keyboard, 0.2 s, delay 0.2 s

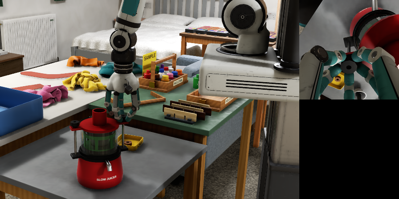R -74 496 1365, 0 100 0, -75 0 66, 26, tips 0 -22 146, 20 -7 146, 12 16 146, -12 16 146, -20 -7 147. Base. Camera 712, 1 31 95, 100 -3 0

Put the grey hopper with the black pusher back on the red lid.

> r20 s1 z6 middle 0 1 1 ring -1 1 1
